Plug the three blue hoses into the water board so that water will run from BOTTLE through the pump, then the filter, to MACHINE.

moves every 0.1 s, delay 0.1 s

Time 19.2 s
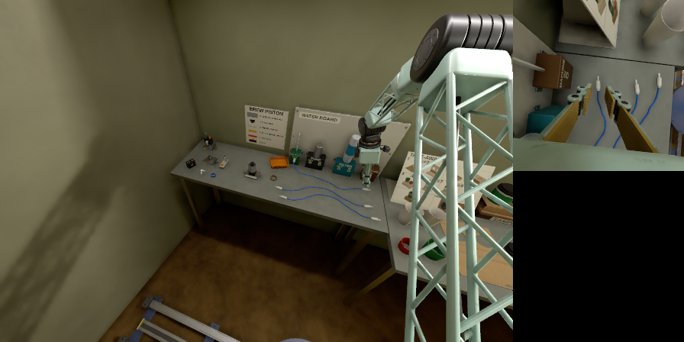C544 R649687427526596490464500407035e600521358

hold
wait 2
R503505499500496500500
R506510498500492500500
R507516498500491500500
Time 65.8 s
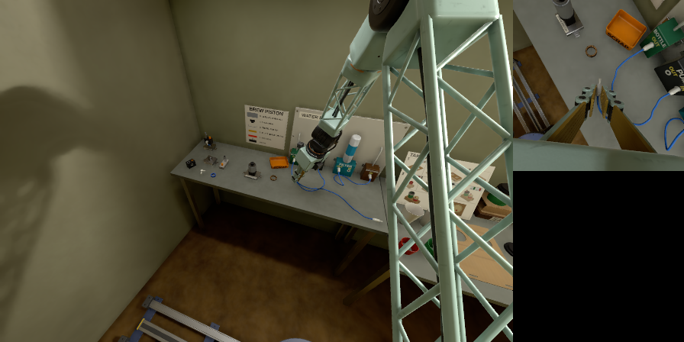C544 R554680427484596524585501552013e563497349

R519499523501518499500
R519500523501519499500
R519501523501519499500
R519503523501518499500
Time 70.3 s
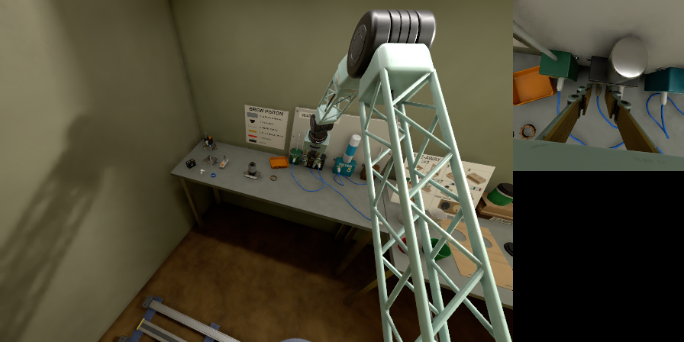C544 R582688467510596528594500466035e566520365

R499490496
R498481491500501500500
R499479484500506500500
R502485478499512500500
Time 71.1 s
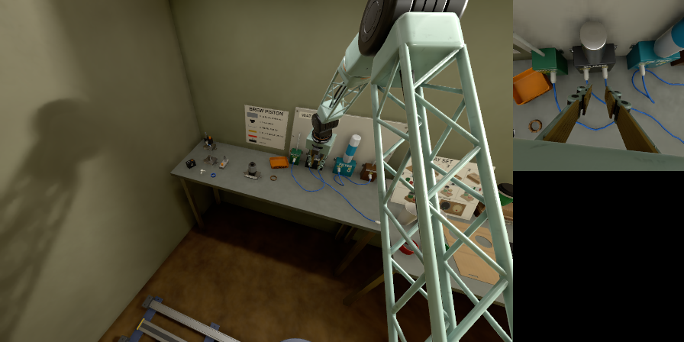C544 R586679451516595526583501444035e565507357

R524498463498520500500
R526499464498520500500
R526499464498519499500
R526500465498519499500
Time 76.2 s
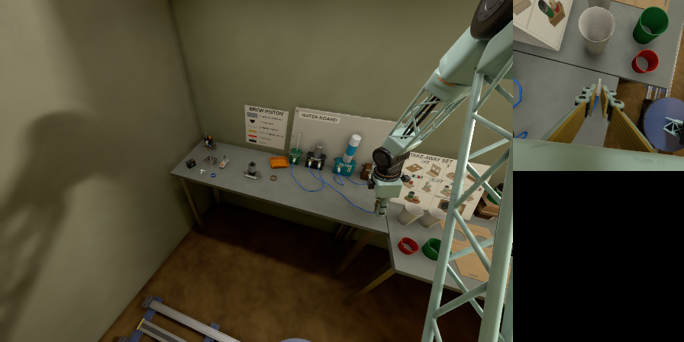C544 R645687380528596494480500402013e602498340

R493488526501481500500
R493492528501481500500
R493494528501482500500
R493495529501482500500
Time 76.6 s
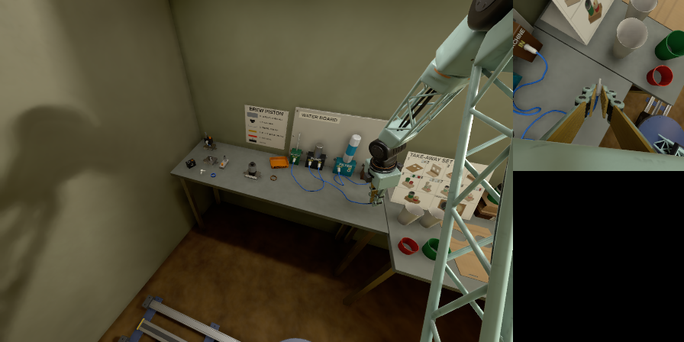C544 R642682391529596501508499400013e598495340

R493496528501481500500
R493497528501481501500
R493499529501482501500
R494500529501482500500
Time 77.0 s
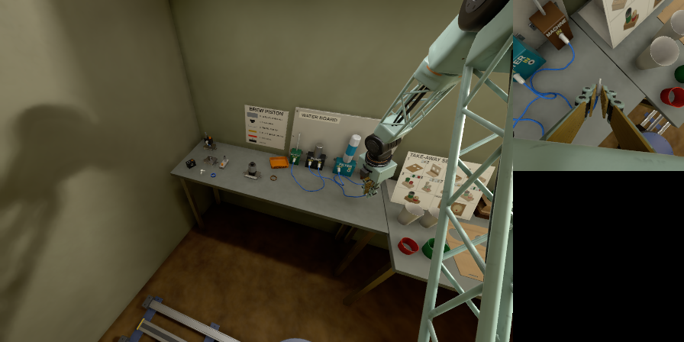C544 R639680403527596509535499406013e596496341

R494501529502482500500
R494501528502481500500
R494502529501481501500
R494504529501482501500
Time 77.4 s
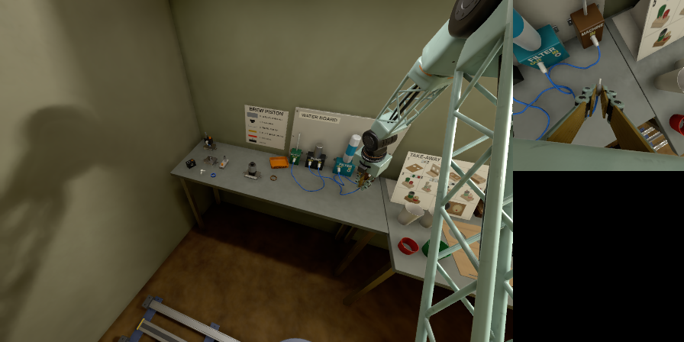C544 R636680415524596516559499419013e595499344

R495506529501482501500
R495506527502481500500
R496507527502482500500
R497509526502482500500
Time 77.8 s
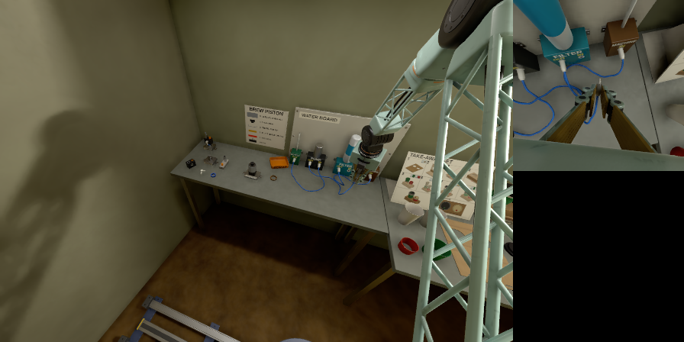C544 R633683427518596521579499439013e596503347

R498511525501482501500
R499510521501485501500
R501510517502488501500
R501507510502492500500
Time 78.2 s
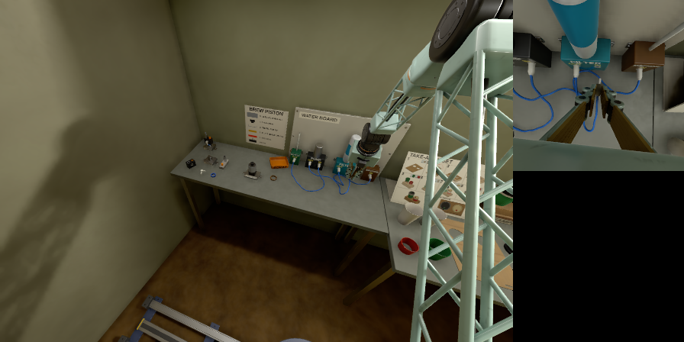C544 R632687439511596525593499462013e600512352

hold
hold
hold
hold
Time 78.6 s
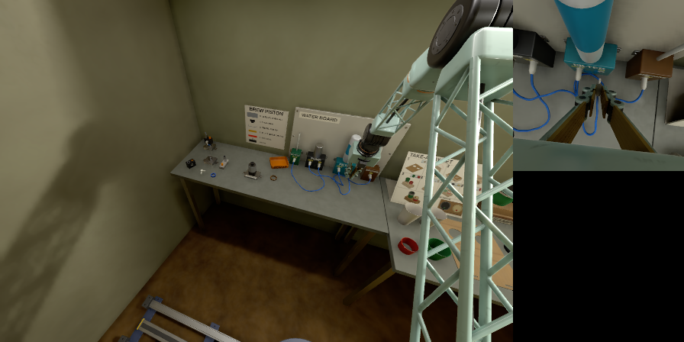C544 R633688441510596527594500467013e600512352

hold
hold
hold
R502500506
R504501511
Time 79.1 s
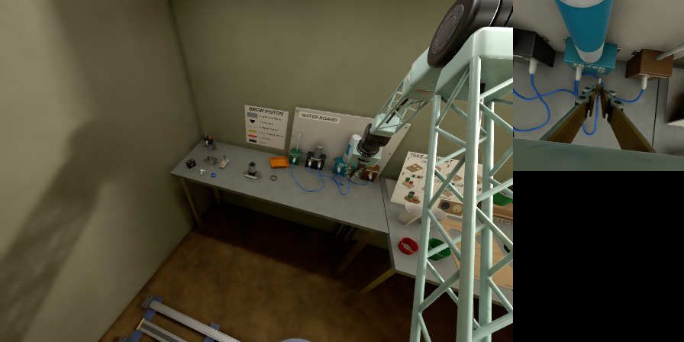C544 R633688441510596527594500467013e600512352

R504501512
R504499510
R503499508
R503500508
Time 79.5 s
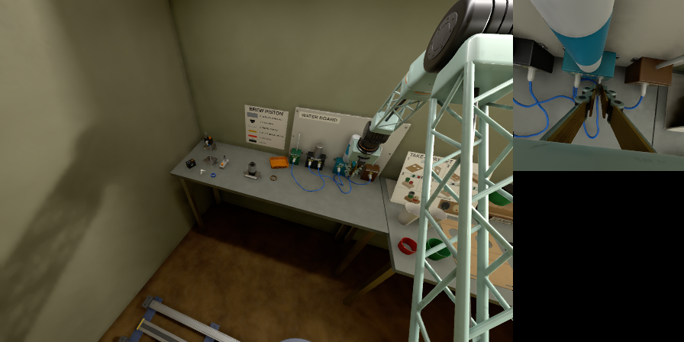C544 R635688445510596527594500467013e601515354

R503500509502500500500
R504499510503500499500
R504498511503500499500
R504498512504501499500
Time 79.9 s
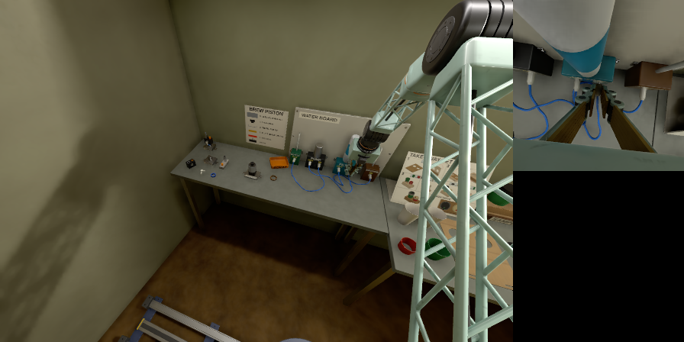C544 R635689447509596527594500467013e601516355

R504498511
hold
hold
R501499503501500499500
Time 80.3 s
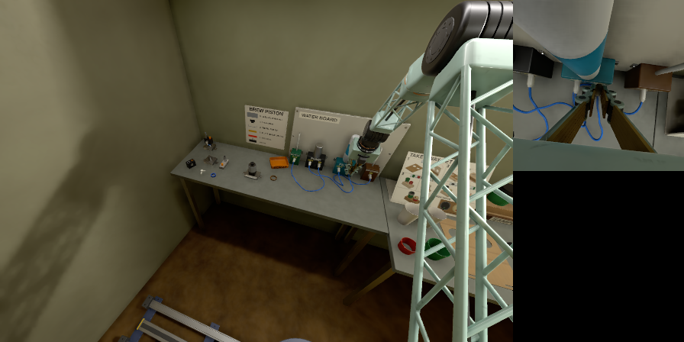C544 R636689448509596528594501467013e602517355

R500500499500500500500
R499500498500500500500
hold
hold
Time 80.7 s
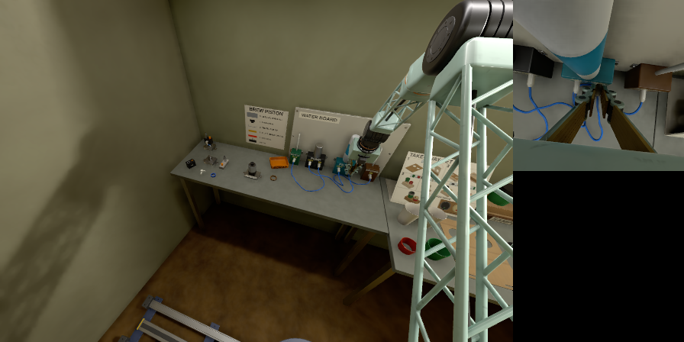C544 R635689448509595528594501467013e601516354

R500500499498500500522
hold
R500501500
hold
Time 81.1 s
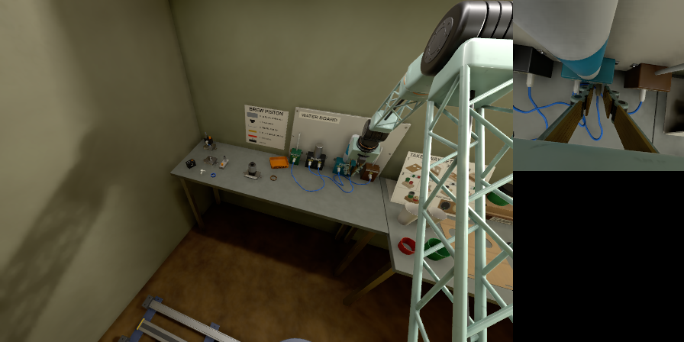C544 R635689448510596526594500467033e601517355

hold
hold
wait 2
R498490495500500500535
R497478490
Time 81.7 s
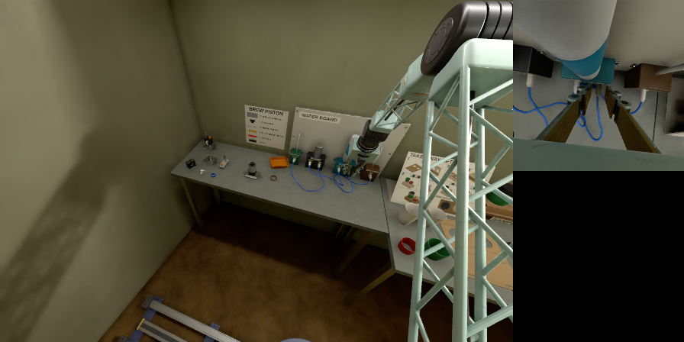C544 R636689448510596526594500467035e601517355

R494465482
R491461476
R489461471
R490464470
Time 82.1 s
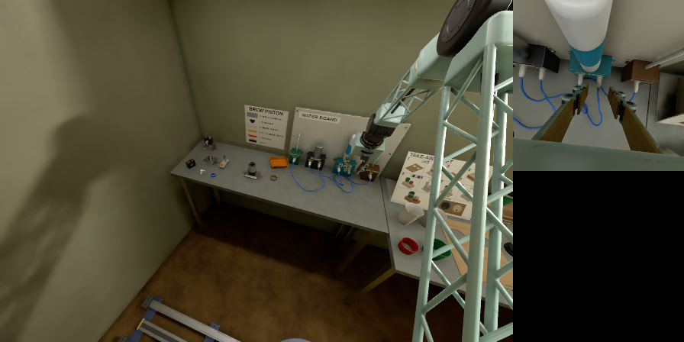C544 R633676441510596527594500467059e598504347

R492474477499500501500
R495483484
R497493492
hold
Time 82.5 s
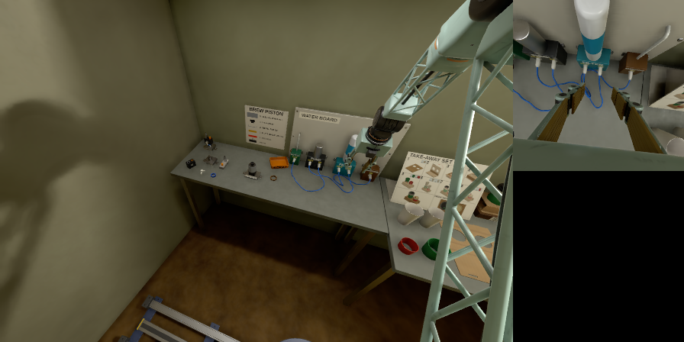C544 R630664431510595528594500467070e595492337

hold
hold
hold
hold
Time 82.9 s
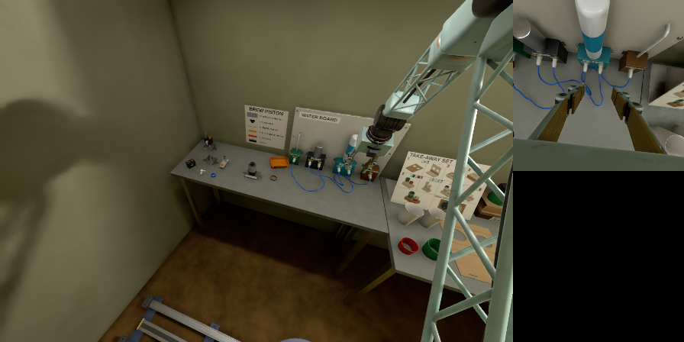C544 R629664430509596527594500467070e595491337

hold
hold
hold
hold
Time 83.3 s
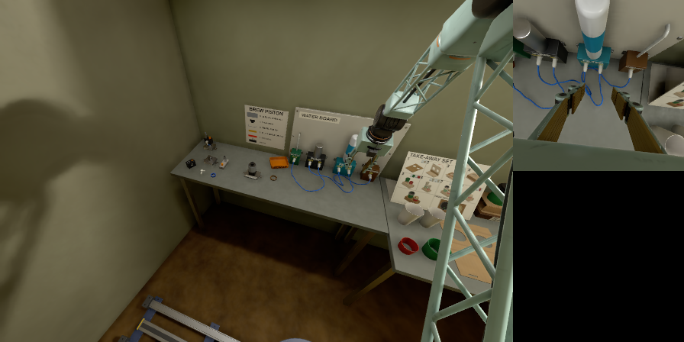C544 R629664430509596527594500467070e595491337

hold
hold
hold
hold
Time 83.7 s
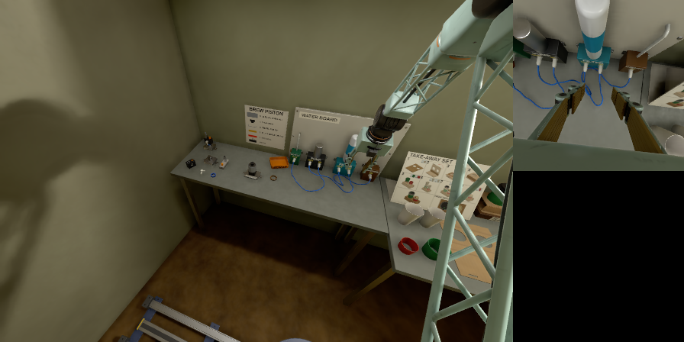C544 R629664430509596527594500467070e595491337

done
